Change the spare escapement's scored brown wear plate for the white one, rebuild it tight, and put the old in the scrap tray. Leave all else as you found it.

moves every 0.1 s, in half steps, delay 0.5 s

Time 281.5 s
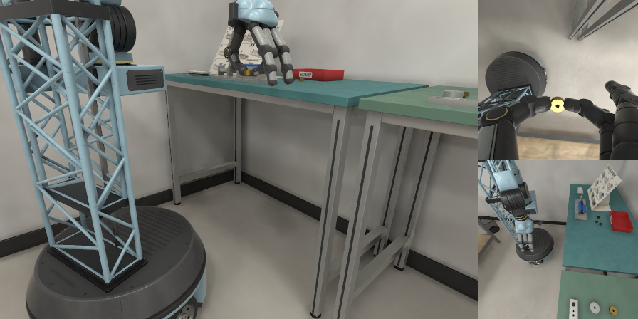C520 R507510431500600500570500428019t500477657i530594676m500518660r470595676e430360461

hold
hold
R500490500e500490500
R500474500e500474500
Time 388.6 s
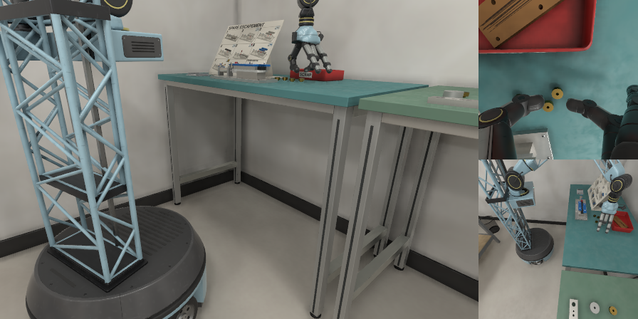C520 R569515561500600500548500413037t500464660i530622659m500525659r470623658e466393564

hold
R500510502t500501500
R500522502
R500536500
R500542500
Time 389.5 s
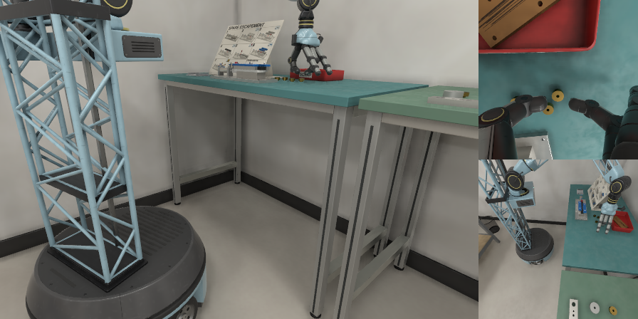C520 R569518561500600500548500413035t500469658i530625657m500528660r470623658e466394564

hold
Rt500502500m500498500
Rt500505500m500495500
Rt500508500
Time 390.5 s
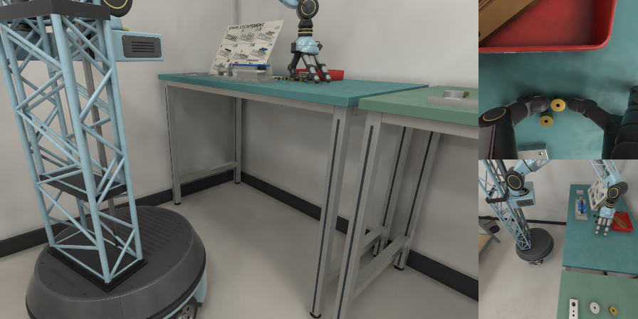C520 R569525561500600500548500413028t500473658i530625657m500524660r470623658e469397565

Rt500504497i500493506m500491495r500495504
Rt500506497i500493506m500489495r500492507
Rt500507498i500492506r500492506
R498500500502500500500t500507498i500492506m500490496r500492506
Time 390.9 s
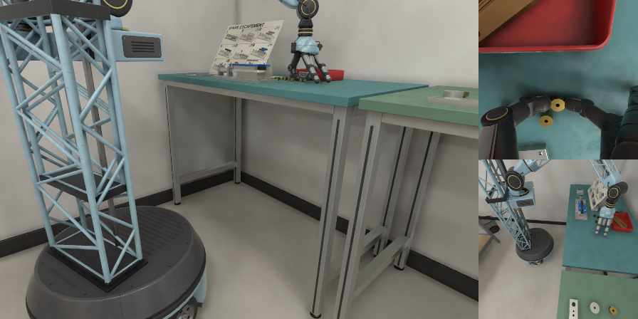C520 R569524561500600500548500413021t500476658i530625657m500520660r470623658e469397565

R500490500i500492506r500492506
R498474502i500492506r500492506
R500444502i500492505r500492505e484474493
R498412500i500492505m500489495r500496502e474462491
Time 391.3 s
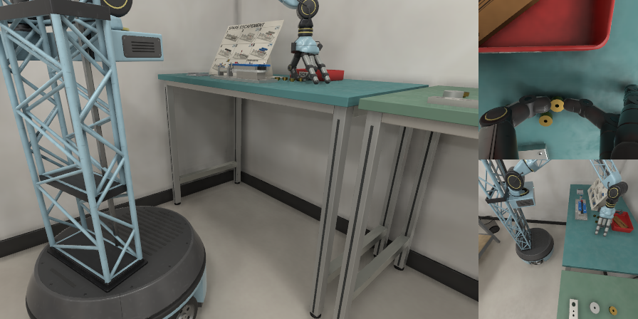C520 R569524561500600499548499413018t500476657i530618662m500518659r470618663e468398565

R484390503500506500500i500493504r500498501
R464388509500514500500i500493504r500495503
R429416517500532500500i500494503r500493504
R399454524500550502500
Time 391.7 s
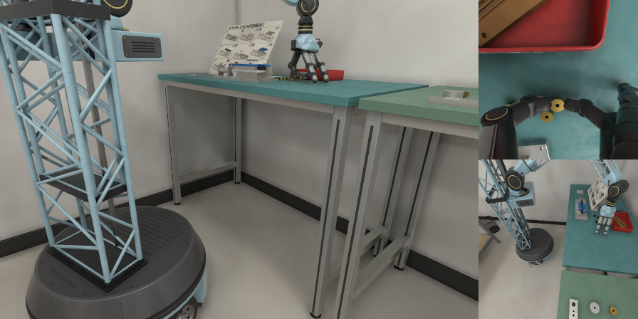C520 R569521561500600500548500413018t500477657i530611668m500518659r470611669e468396565

R383482530498558502500i500496502e393470534
R379494529498560502500i500496502r500497501e395470526
R379500529500560502500
R379500527500560502500r500497501e404462498
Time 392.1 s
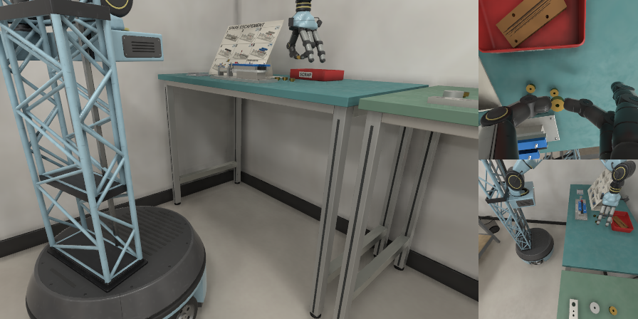C520 R564499562501600501542500409018t500477657i530602673m500518659r470605671e459385563

R381502527498558502500i500498500r500496501e413454481
R391506526498552502500e419464485
R409512521500542502500
R443522514500524502500
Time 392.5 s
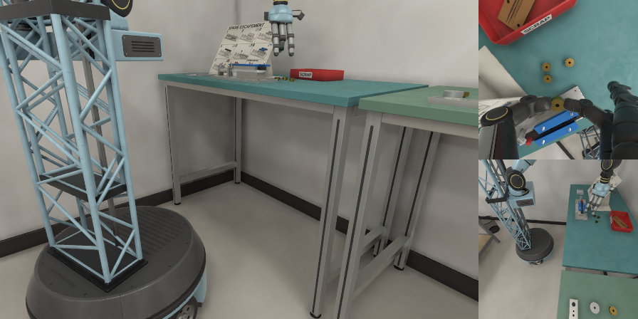C520 R537495569501600501496501400018t500477657i530597676m500518659r470599675e432375567

R478528505
R498524500
R502516500
R500508500
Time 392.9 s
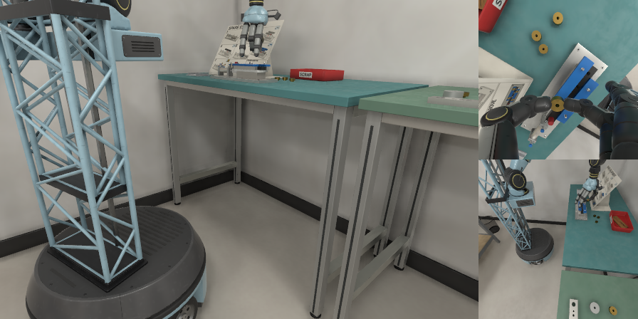C520 R516496573501600501463501407018t500477657i530595676m500518659r470595676e419368565

R500506500
hold
hold
R502500498
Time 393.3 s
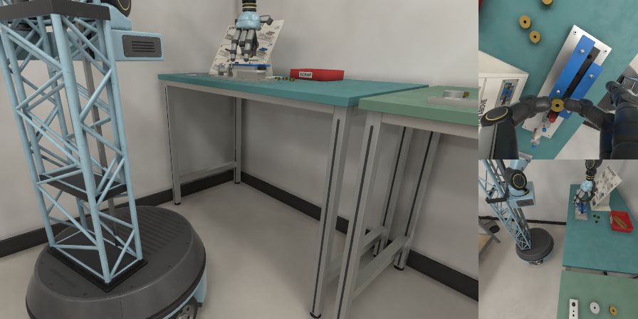C520 R512501575500600500457500410018t500477657i530595676m500518659r470595676e415369567

R508506494
R512512492
R510512494
R504508498
R500504500
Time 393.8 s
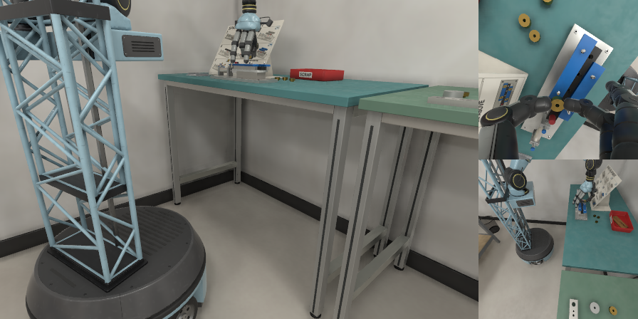C520 R512502575500600500457500410018t500477657i530595676m500518659r470595676e415370567

R498504500
R500504500
R500504500
R500504500
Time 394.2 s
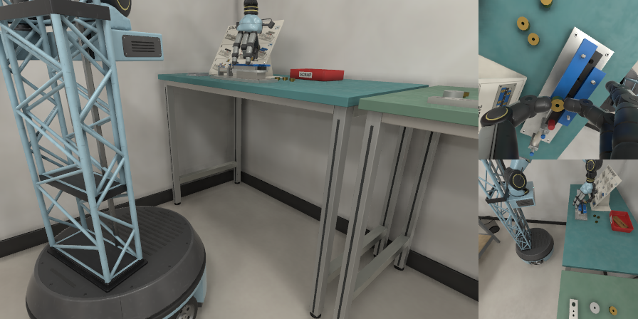C520 R514504573500600500457500410018t500477657i530595676m500518659r470595676e417371568

R500504500
R498506500
hold
R500506500
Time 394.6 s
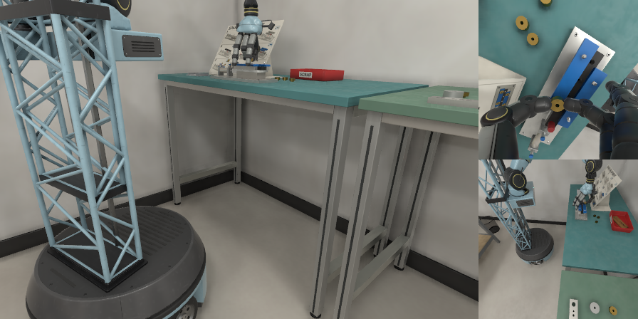C520 R513505573500600500457500410018t500477657i530595676m500518659r470595676e418371568

hold
hold
R500498500500526500500
R500498500500552500500
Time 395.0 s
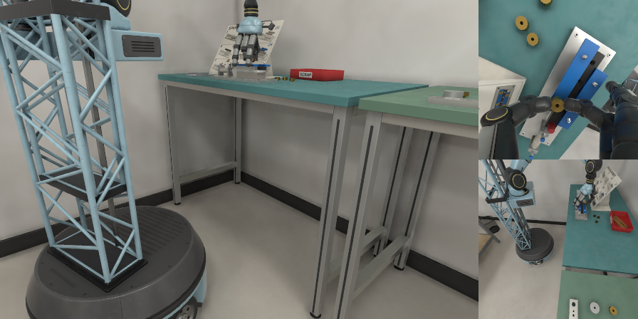C520 R513506573500600500457500410018t500477657i530595676m500518659r470595676e418371568

R500500500500566500500
R500500498500562500500
R500498498500540500500e483522521
hold
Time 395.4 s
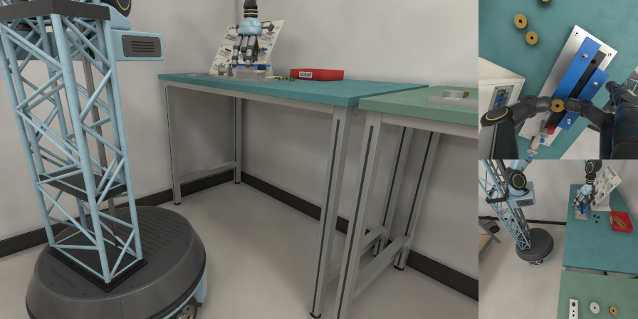C520 R513507574500600500457500410018t500477657i530595676m500518659r470595676e418372568

hold
R500500498500500500500
hold
Rt500505498m500492497
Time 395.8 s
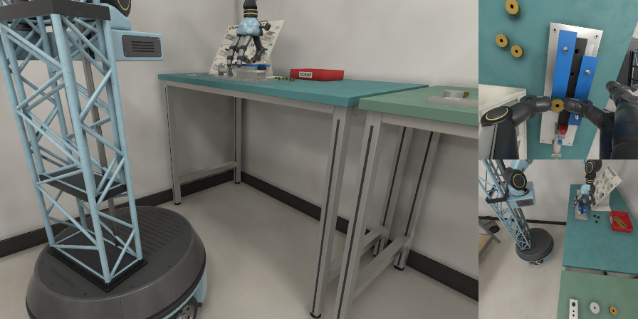C520 R513506574500600500422500438018t500477658i530595676m500518659r470595676e414377574

Rt500502499m500497499
Rt500499500m500501500
hold
Rt500499500m500501500
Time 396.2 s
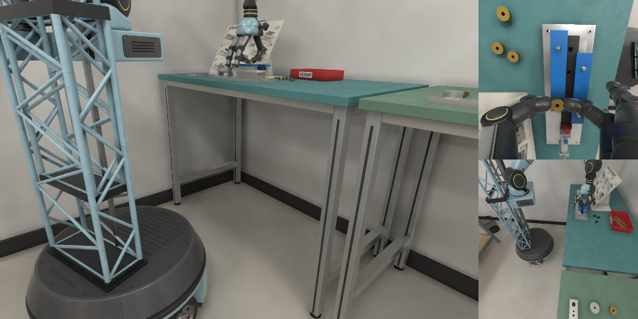C520 R513506574500600500420500440018t500477658i530595676m500518659r470595676e413378575

R500500500t500499500m500501500
Rt500497500i500502499m500503500r500502499
Rt500493501i500511495m500508500r500511495
Rt500492500i500516491m500508500r500516491
Rt500496500i500521488r500521488
Ri500518487r500519487
Rt500501500i500513491r500514490
Ri500506494r500508494
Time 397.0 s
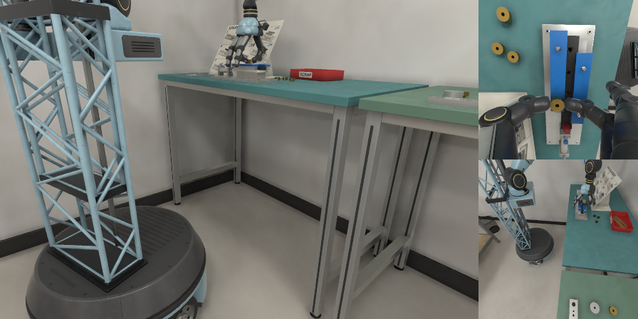C520 R513506573500600500420500440023t500475658i530595676m500521660r470595676e413378575

Rr500504496
Ri500505496
R500498500r500502498
R500494500
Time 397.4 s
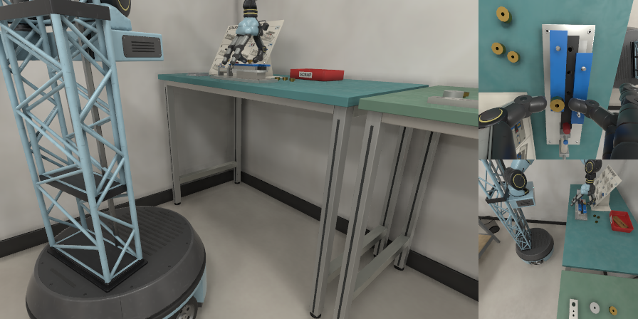C520 R513506573500600500420500440036t500469658i530617663m500528660r470616664e413378575

R500484500i500505496r500505496
R504474498r500504496
R522464493500494500500i500502498r500502498
R547460488500488500500
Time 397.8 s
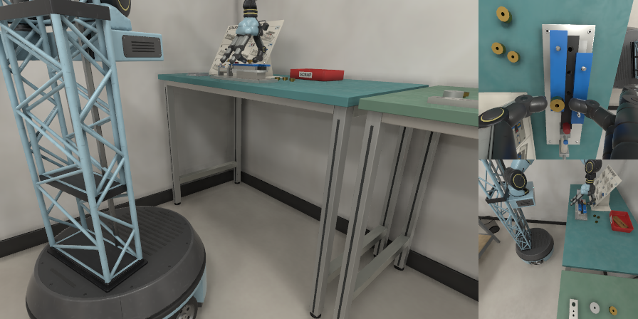C520 R513506573500600500420500440036t500469658i530620661m500528660r470620661e413378575

R581472479500478500500
R607490470500470500500
R623502467500466500500
R627502465500464500500
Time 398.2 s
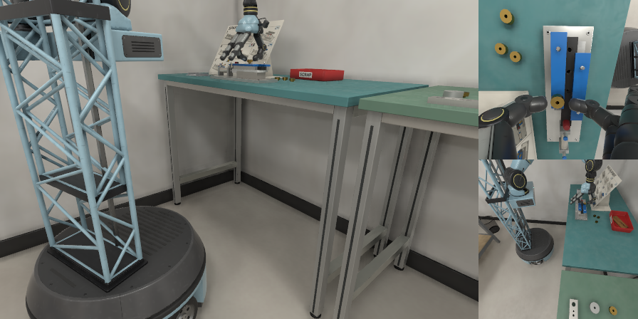C520 R514502573500600500420500440036t500469658i530624657m500528660r470624658e413376573

R621514467500466500500e611536486
R611534468500468498500e602544490
R579558479502478498500e580546497
R543572488
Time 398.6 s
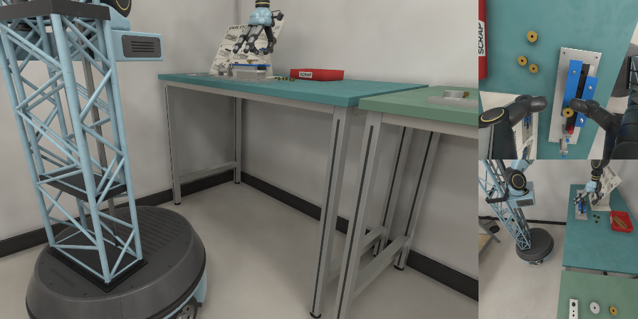C520 R531498568500600500432500427036t500470658i530624657m500528660r470625657e431377570

R514564497
R504544500
R500522500
R498512500
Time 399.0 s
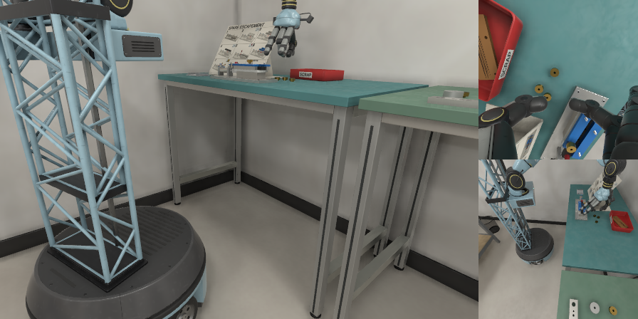C520 R556502562500600499452499412036t500470658i530624657m500528660r470625657e452386568

hold
hold
hold
R498510500
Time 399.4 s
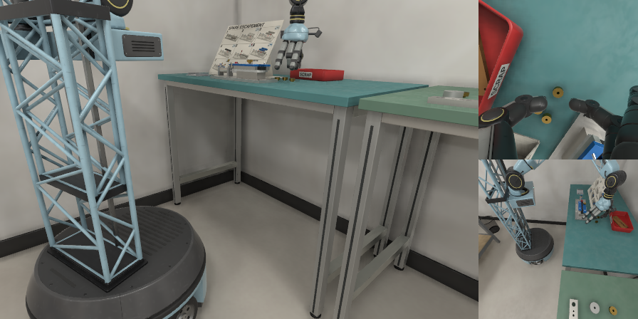C520 R559513561500600500454500411036t500470658i530624657m500528660r470625657e457391569

R496522502
R496538502
R498542502
R500536500
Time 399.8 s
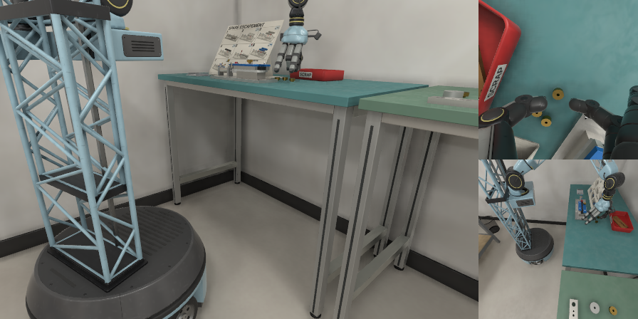C520 R559515561500600500453500412036t500470658i530624657m500528660r470625657e457391569

R500522500
R498512500
hold
hold
